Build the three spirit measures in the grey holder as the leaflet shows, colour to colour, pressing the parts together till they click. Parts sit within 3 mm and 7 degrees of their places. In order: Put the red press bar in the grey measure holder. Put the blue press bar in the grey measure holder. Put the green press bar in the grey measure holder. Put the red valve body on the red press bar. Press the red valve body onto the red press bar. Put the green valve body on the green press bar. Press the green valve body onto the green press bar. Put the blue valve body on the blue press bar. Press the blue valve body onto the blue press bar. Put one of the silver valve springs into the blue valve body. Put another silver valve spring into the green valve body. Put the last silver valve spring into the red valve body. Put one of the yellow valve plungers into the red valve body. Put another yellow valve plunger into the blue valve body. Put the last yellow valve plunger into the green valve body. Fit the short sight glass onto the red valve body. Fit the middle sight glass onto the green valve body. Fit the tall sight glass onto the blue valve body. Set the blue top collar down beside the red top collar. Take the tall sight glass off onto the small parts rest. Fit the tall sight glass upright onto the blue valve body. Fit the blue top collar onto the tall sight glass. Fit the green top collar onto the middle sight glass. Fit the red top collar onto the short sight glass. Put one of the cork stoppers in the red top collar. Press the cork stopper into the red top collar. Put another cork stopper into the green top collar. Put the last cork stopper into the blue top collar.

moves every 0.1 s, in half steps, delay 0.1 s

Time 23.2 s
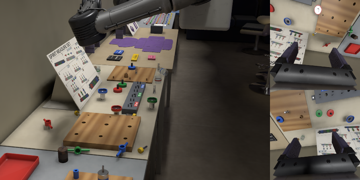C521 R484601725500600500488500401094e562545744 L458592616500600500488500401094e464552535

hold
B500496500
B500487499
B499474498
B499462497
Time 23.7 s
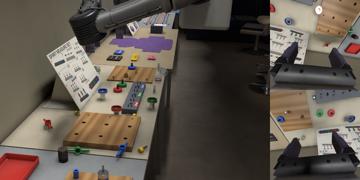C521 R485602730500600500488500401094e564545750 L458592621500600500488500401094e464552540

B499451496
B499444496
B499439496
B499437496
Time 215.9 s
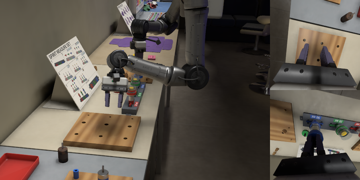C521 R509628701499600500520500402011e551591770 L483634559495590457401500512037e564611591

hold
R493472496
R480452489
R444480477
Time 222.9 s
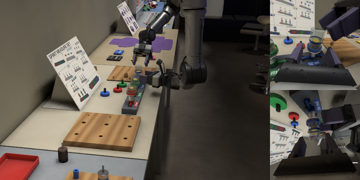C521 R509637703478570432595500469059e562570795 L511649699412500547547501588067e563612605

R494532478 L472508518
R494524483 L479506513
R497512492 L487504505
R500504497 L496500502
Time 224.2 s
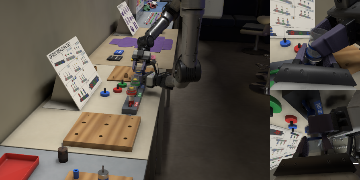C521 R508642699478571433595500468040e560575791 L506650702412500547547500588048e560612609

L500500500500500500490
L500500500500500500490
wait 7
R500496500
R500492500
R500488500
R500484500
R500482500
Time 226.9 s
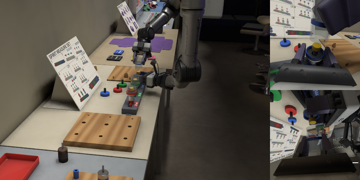C521 R508631699478571433595500468040e561571794 L506650702412500547547500588061e560612609

hold
hold
L504498498
L522494488
L542488476
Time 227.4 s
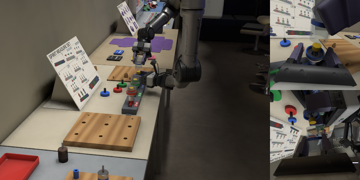C521 R508631699478571433595500468040e561571794 L507650701412500547547500588067e561612608

L552486472
L546488475
L528492485
hold
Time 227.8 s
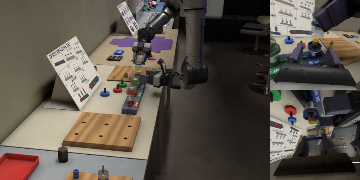C521 R508631699478570433595500468040e561571794 L517647696412500547547500588067e568611601

hold
hold
R502484516510506495500 L500476486498492496500
R504474537522514491500 L498454468495480490500
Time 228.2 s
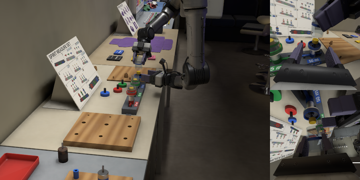C521 R508631700478571433595500468040e562570795 L517646696412500547547500588067e569611600

R507498565536526485500 L498458438494462480500e569488480
R509532586547536476500 L498474410492446473500
R511548596553540470500 L499486394493438466500
R514552599553540465500 L500492392498436465500
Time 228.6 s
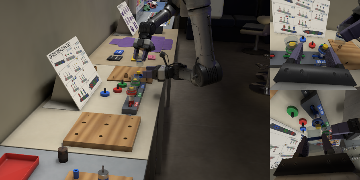C521 R510632715478590462586499448040e565568797 L517639680403518517517500599067e587607597

R515552600548542460500 L503494392500434465500
R515550600547542456500 L504492394505434466500
R518550597544540454500 L504492397509434467500
R519548593540540449500e467512485 L500492398512434467500
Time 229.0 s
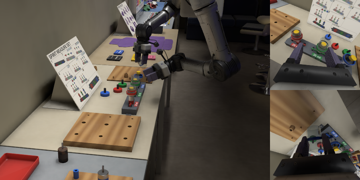C521 R513643736502600500565499424040e562570795 L517637657414543473470499595067e601601603

R522546593534540447500 L496492400516434468500
R521544591530540445500 L492492401520434473500
R522546587525540444500 L489492404523434475500e490502531
R518546580521538446500 L483492407526434478500e467516521
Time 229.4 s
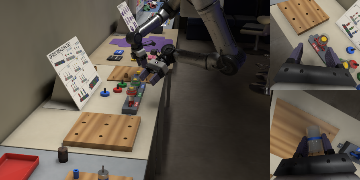C521 R518653757543589517539499408040e555574790 L516635635447565446429499570067e605599611

R511544558514528459500 L474490412529436481500e454522520
R508540538508518471500 L471490414532436484500e444526518
R505526518 L467490416534434488500e432528510
R502510504501502496500 L460490418532434492500e423528512
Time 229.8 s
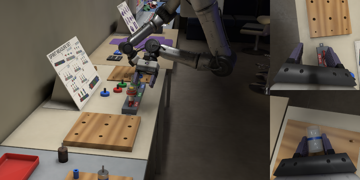C521 R521662768569571514520500402040e549579784 L511633616484583446404500529067e593604614

L453488422534436496500e415526514
L448488424535438500500e410524514
L444486422534438505500e404520508
L446488429529442508500e407512517
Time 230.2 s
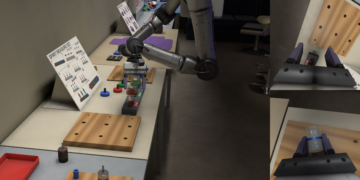C521 R521663768569571514520500402040e549579784 L501631598506595468402500481067e574609616

L465492456519462507500e440504517
Le478500509
hold
hold
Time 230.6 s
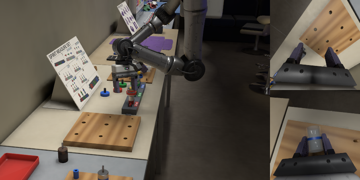C521 R521663768569571514520500402040e549579784 L495629591509598482409500459067e566610619

hold
R500510500
R500520500
R501516499
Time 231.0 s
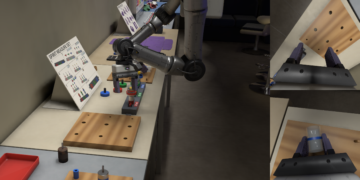C521 R521664768569571514520500402040e548580782 L495629591509598481409500459067e566610619

R500506500
L500500500
hold
R500500500
hold
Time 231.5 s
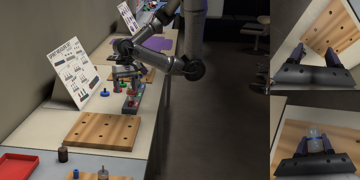C521 R521665768569571514520500402040e548581782 L495629591509598481409500459067e566610618

hold
hold
R500500500500500500527
hold
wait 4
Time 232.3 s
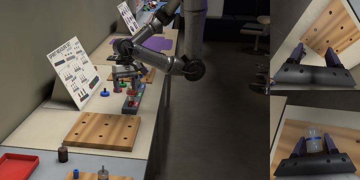C521 R521665768569571514520500402062e548581782 L495629591509598481409500459067e566610618

hold
hold
hold
hold
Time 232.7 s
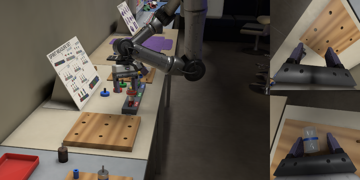C521 R521665768569571514520500402067e548581782 L495629591509598481409500459067e566610618

hold
hold
R499476501
R499450501500500503496
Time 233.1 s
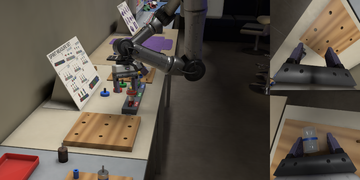C521 R521665768569571514520500402067e549580783 L495629591509598481409500459067e566610618

R500428506498500514500
R504422507494500527500
R507446510490500543500
R506480511489500555500
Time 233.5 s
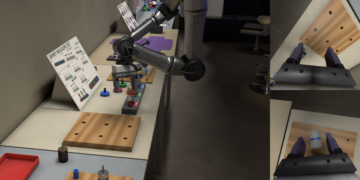C521 R521650769558581512521500402063e559569795 L495629591509598481409500459067e566610618

R507504510487502560500
R505512510486500558500
R502516507490500546500
R502520504492500531500
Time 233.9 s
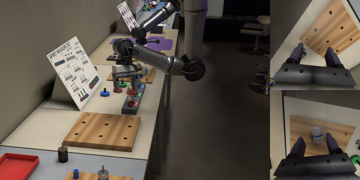C521 R522651771519598504521500402063e573559803 L495629591509598481409500459067e566610618

R499516501496500518500
hold
hold
hold
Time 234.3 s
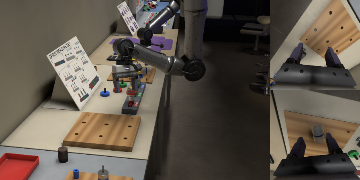C521 R522653772508600502520500402063e575558803 L495629591509598481409500459067e566610618

R504520490
R505540480
R504552482
R500552494
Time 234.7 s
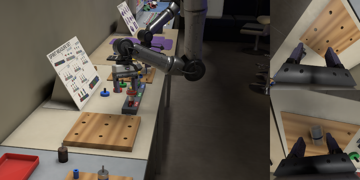C521 R522659769508600502521500402063e574563800 L495629591509598481409500459067e566610618

R499542501
R501530501
R503516500
hold
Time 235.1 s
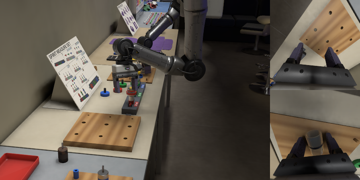C521 R523667769509600502520500402063e573568798 L495629591509598481409500459067e566610618

hold
R499500501500500500460
R500500500500500500460
R500500500500500500460
hold
R500500500500500500460
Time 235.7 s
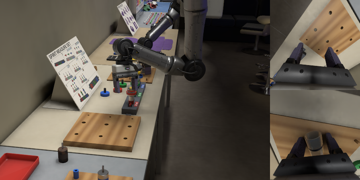C521 R523667769508600502521500402057e573568798 L495629591509598481409500459067e566610618

R500500500500500500460
R500500500500500500460
R500500500500500500490
R500500500500500500490
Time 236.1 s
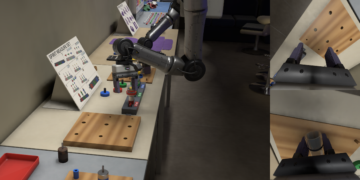C521 R523667769508600502521500402040e573568798 L495629591509598481409500459067e566610618

R500500500500500500490
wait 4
R498472490501506493500
R497446477501512484500
R493438455503524467500e465502497
R492444429504536452500
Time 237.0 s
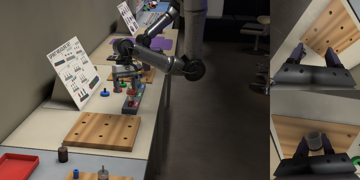C521 R522658764521598502510499401040e570567798 L495630591509598481409500459067e566610618

R489450413500542445500
R492456410494544442500
R491456411491544442500
R488454411487544444500
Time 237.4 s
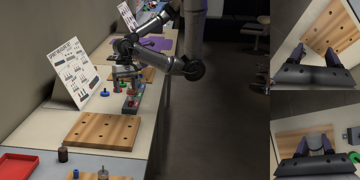C521 R520648745558581486478500403040e557576789 L495629591509598481409500459067e566610618

R488454408482542447500
R486454407477542448500e468534456
R485454408473544450500e469522465
R481454410469544451500e479520469
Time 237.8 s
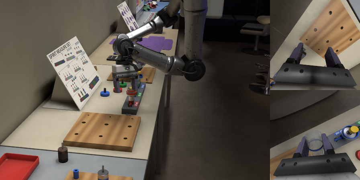C521 R517638725574549454447500415040e550583780 L495629591509598481409500459067e566610618

R479454411465544456500
R481454410462544459500
R481464413459542461500
R480480423461538469500
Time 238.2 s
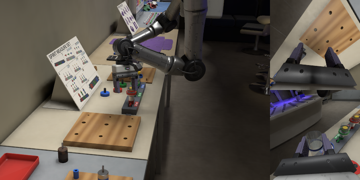C521 R513628706564509423423500436040e551591772 L495629591509598481409500459067e566610618

R484508447473528480500
R494530472486516489500
R498526490
R500510497
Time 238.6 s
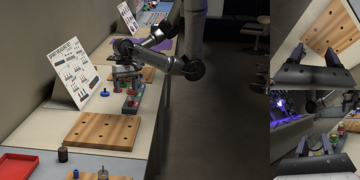C521 R511632698552491415415500447040e553597764 L495629591509598481409500459067e566610618

hold
R500500500500500500500
R500502500
R500510500
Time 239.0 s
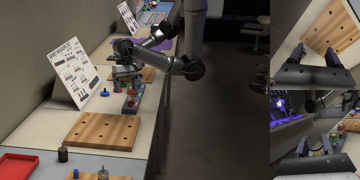C521 R511632698552491415415500447040e553597763 L495629591509598481409500459067e566610618

R497520500501500501500
R497528500
R500530500
R501530499
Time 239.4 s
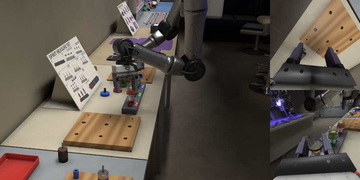C521 R510638698552492415415500447040e551598760 L495629591509598481409500459067e566610618

R500528500
R500522500
R500514500
R501512501501500501500
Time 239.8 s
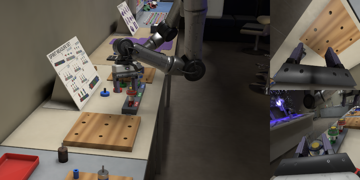C521 R510641698553491415415500447040e549599758 L495629591509598481409500459067e566610618

R503514500
hold
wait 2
R501506499
R501502499501500501516
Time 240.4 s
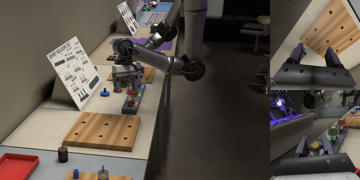C521 R510642698553492415415500447040e550599758 L495630591509598481409500459067e566610618

hold
R500500500
hold
hold
hold
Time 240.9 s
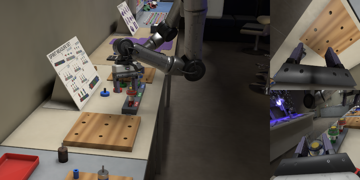C521 R510642698553492415415500447051e550599758 L495629591509598481409500459067e566610618

hold
hold
R500476500
R500446500500500500478
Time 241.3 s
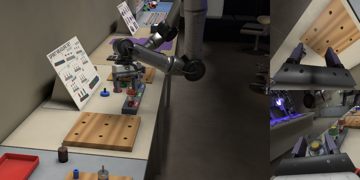C521 R510640698553492415415500447056e550598759 L495629590509598481409500459067e566610618

R501416501
R497398500501502501500
R486402495514500508500e503466555
R469422487529500516500
